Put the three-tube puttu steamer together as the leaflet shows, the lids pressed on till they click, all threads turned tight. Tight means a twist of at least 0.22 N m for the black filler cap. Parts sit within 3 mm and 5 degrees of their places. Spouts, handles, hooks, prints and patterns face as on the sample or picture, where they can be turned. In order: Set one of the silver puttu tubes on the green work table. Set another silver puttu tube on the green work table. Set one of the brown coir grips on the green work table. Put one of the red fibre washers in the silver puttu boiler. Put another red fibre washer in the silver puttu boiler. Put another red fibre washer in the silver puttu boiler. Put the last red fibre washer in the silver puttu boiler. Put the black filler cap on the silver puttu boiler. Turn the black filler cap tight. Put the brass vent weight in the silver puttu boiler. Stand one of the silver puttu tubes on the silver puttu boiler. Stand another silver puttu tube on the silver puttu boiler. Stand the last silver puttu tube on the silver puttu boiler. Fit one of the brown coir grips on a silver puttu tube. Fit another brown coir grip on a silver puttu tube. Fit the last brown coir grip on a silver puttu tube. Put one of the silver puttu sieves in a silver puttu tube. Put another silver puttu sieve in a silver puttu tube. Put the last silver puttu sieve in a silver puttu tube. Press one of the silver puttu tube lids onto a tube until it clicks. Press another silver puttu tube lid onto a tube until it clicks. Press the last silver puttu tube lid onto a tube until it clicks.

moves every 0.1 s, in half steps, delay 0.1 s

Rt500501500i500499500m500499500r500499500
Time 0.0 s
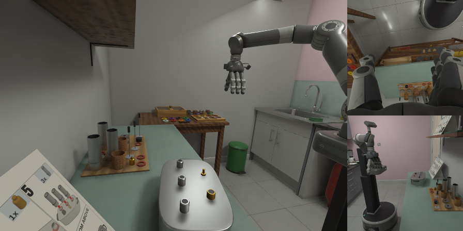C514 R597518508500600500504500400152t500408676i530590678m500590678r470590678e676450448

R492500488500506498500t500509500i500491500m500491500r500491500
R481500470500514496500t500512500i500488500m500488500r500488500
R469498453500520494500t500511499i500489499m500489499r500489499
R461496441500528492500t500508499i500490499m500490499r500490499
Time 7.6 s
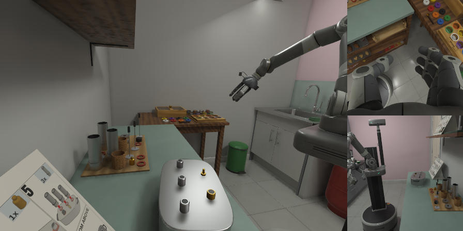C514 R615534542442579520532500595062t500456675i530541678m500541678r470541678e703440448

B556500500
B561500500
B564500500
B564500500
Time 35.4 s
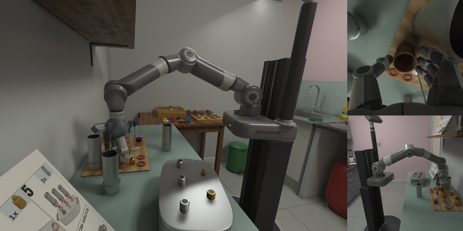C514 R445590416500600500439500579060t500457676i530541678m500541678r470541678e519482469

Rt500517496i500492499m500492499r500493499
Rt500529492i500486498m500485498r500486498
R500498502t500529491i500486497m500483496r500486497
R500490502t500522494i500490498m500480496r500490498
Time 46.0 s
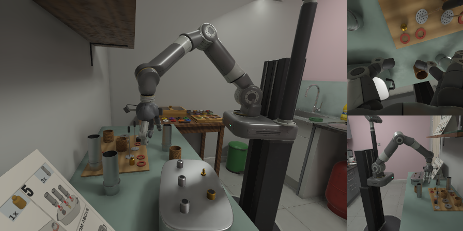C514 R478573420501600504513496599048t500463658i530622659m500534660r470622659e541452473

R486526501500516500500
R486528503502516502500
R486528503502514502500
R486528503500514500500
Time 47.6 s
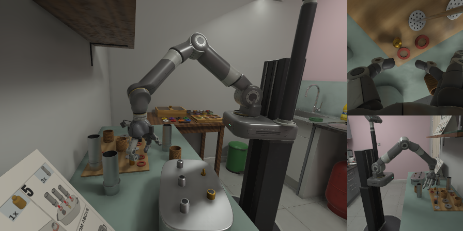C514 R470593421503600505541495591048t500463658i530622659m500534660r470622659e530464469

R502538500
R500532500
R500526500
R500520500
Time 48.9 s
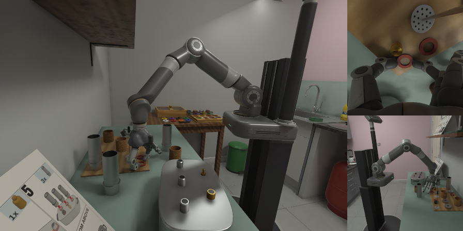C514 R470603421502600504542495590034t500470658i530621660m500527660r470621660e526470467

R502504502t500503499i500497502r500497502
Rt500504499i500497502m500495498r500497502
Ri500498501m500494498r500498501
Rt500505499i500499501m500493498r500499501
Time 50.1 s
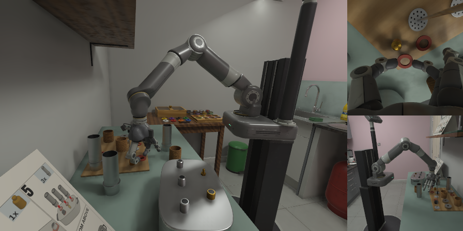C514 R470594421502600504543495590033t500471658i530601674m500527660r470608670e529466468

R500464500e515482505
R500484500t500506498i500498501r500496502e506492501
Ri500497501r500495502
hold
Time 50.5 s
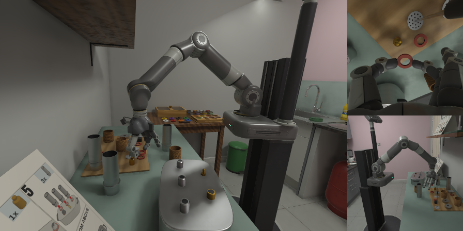C514 R470588421502600504543495590033t500471658i530598675m500527660r470602673e531462469

Rr500496502
R505494491500496500500i500499500r500495502
R514486475500486500500
R522478458500476500500
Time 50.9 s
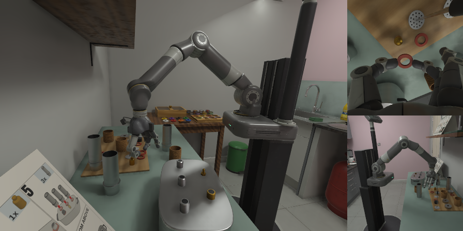C514 R471587420502600504540495591033t500471658i530595676m500527660r470596676e532462469

R529474447500470500500
R532470442500468500500
R533470444500466500500e513490485
R531468447500464500500e511490487
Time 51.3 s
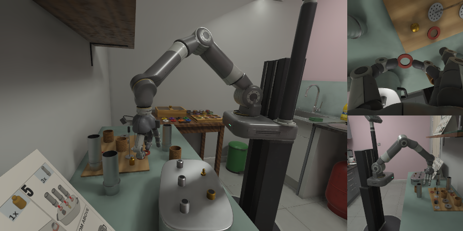C514 R477581408501600505518495598033t500471658i530594676m500527660r470594676e534459464

R529468451500464500500e511490487
R529468451500466500500
R530470455500466500500
R528468457500464500500
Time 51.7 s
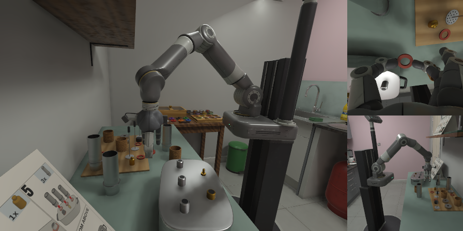C514 R484574397499600505490495599033t500471658i530594676m500527660r470594676e537457461

R528466459500464498500
R528466461500466498500
R528466461500466500500
R528470459500466500500
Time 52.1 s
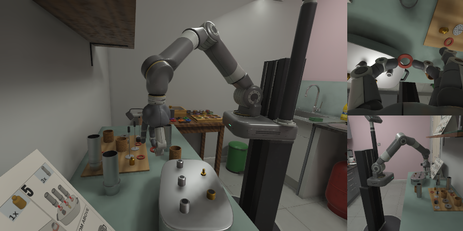C514 R490567388498600505463495593033t500471658i530594676m500527660r470594676e540454458

R530474457500466500500
R529484453500464500500e499504486
R527494449500464500500
R525500449500466498500
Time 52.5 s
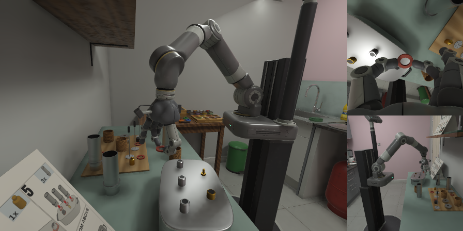C514 R497562378497600504439494579033t500471658i530594676m500527660r470594676e542453455

R525502445498466498500
R525502445498466500500
R523500445500464500500
R522496443500464500500
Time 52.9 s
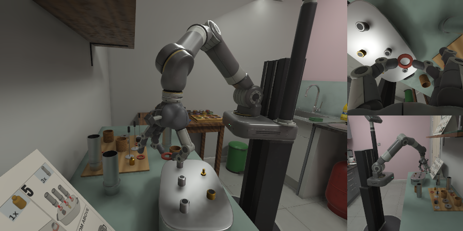C514 R502562365496600503420495560033t500471658i530594676m500527660r470594676e540456449

R524494441498466500500
R524492439498466502500e497518466
R524492439500464502500e496522462
R524496437500464500500
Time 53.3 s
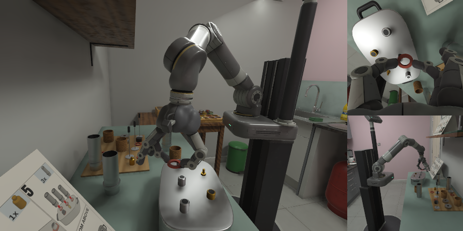C514 R507561352495600502407495535033t500471658i530594676m500527660r470594676e540460441

R525500433498466500500
R522504436498468500500
R516514444500472500500
R510516463500482500500
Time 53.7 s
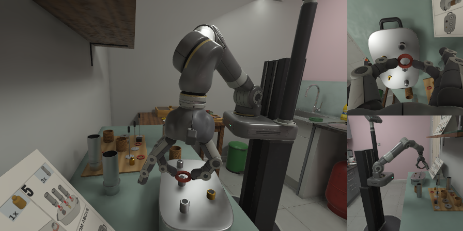C514 R512561337495600500401495510033t500471658i530594676m500527660r470594676e540466431

R505508485
hold
hold
Rt500506497m500492498
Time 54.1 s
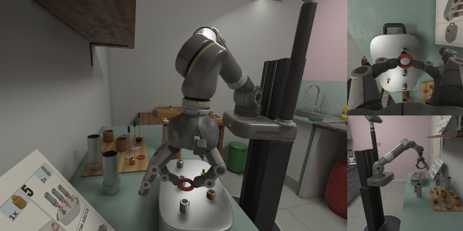C514 R513563334495600500400495505033t500471658i530594676m500527660r470594676e540469427

R500510498
R500526500
R500536500
R500536500500498500500e488518497
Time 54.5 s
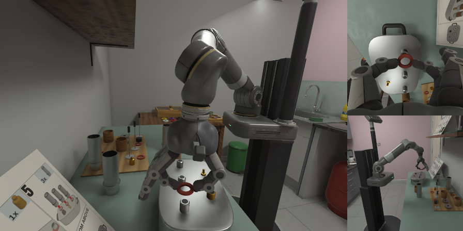C514 R513567334495600500400495505033t500471658i530594676m500527661r470594676e540470426

R502530502e488516499
R500522502
R500516500
R500516500
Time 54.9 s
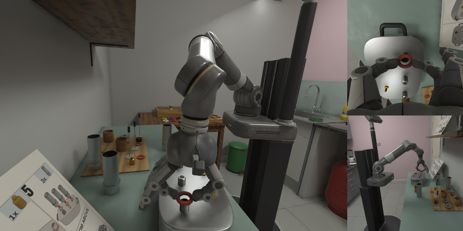C514 R513573334495600500400495504033t500471658i530594676m500527661r470594676e538473426

R500516500
R500514500
R500514500
R500514500
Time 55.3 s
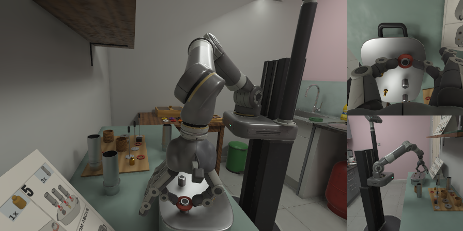C514 R513577334495600500400495504033t500471658i530594676m500527661r470594676e537474425

R500514502
R500514502
R500512500
R500506500
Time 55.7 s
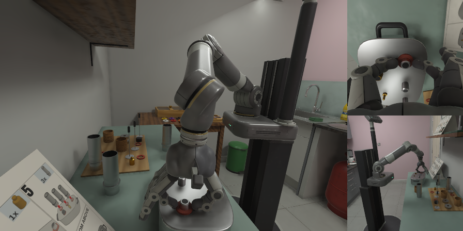C514 R513580334495600500400495504033t500471658i530594676m500527661r470594676e536476425

hold
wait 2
Rt500504498m500493497
Rt500501499m500498499
Rt500499500m500501500
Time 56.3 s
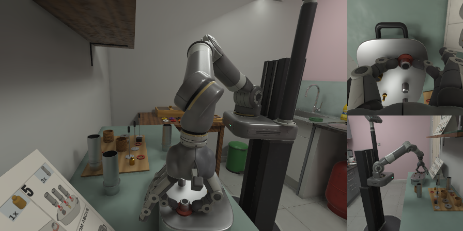C514 R513580334495600500400495504033t500471658i530594676m500527661r470594676e536476425

Rt500498500m500502500
Rt500496500m500504500
Rt500494500i500510495m500506500r500510495
Ri500517491m500504499r500517491
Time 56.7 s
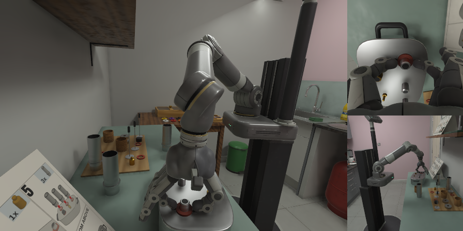C514 R513580334495600500400495504038t500469658i530595676m500530661r470595676e536476425

Ri500517491r500517491
Ri500516489r500516489
Ri500514489r500514489
R500496500i500511491r500511491
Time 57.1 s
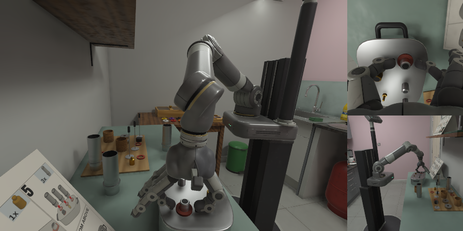C514 R513580334495600500400495504045t500465657i530615665m500533660r470615665e536476425

R500482500r500507494
R500464502500498500500i500504497r500504497
R497450512500492500500
R492446523502484500500
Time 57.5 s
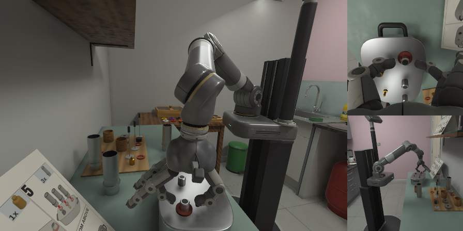C514 R513575335495600500400495502045t500465657i530624657m500533660r470625657e537474425

R488450541502478500500e498470540
R484456558502474500500
R475462575504470500500
R472470583504466500500
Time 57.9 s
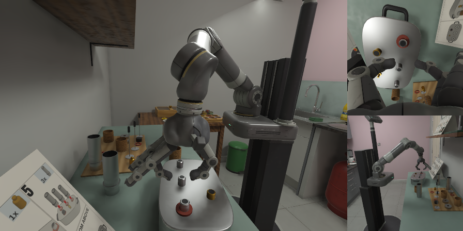C514 R510564345494600500401494484045t500465658i530625657m500533660r470625657e537466435

R470478585504466500500
R468484586504466500500e497476569
R470488581504466500500e497482567
R466492580504466502500e500482560
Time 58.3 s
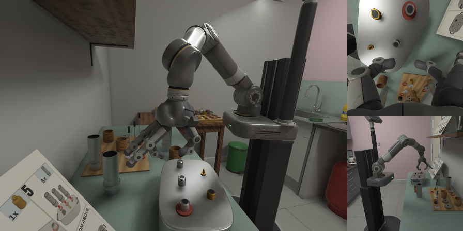C514 R503560364494600501409495458045t500465658i530625657m500533660r470625657e537459450

R465496576504464502500e502486556
R463498574504464502500
R459502572502466502500
R457506569502466500500
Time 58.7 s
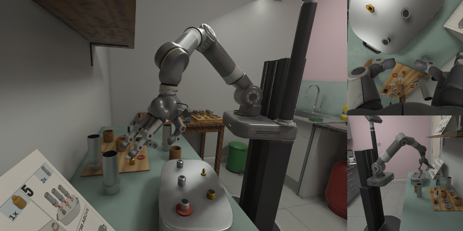C514 R495559381492600501425494434045t500465658i530625657m500533660r470625657e538455464

R457508569504466502500
R454510567502466502500
R454510567502466502500e493510551
R453512569502466502500
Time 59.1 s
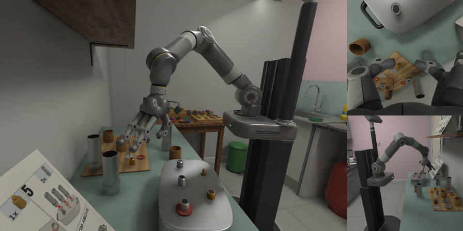C514 R485561396491600500445495417045t500465658i530625657m500533660r470625657e538455475

R453514569502464504500
R455516571502464504500
R459522572502466504500
R459530574500466502500e493520555
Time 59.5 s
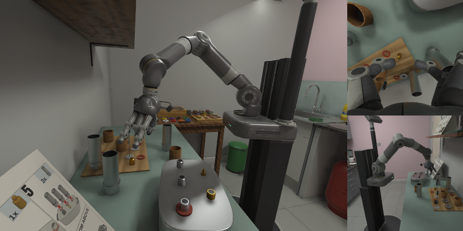C514 R475564412489599498471495405045t500465658i530625657m500533660r470625657e537458486

R465542574500466502500e490528557
R471554571500466504500e491530553
R480562562500468504500e490532545
R485562554500472504500e490532539
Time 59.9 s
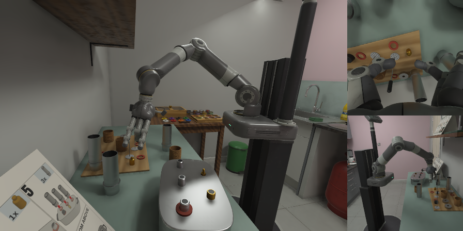C514 R468575428488599495497494400045t500465658i530625657m500533660r470625657e535463498

R490558543500476502500
R497548530500482502500
R498528516
hold
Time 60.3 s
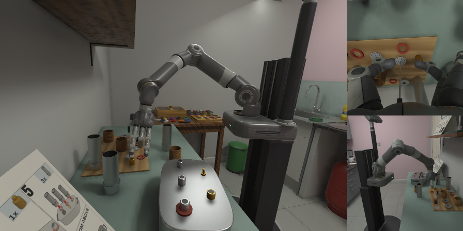C514 R466587436487599493514495401045t500465658i530625657m500533660r470625657e533470505

R500498500500500500500
hold
hold
R500520500t500498500m500502500
R500542500
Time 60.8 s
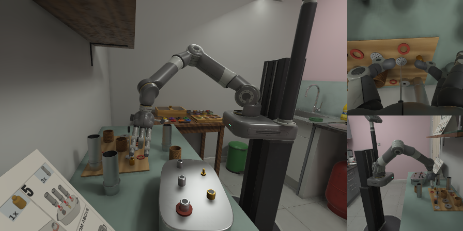C514 R466587437487599493514495401045t500465658i530625657m500533660r470625657e533470505

R500548500m500501500
R500544500
R500538500e486524499
R500534500e488522501
